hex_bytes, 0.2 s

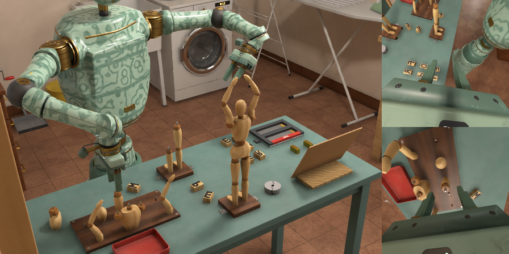R -285 909 1311, 0 100 -1, -49 1 87, 56. L 125 772 1813, -57 71 -40, -54 3 84, 41. Base. Camera 1049, -2 48 88, 100 4 0

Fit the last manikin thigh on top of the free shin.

80A8048558008008007D7800800800800800800A08800800800
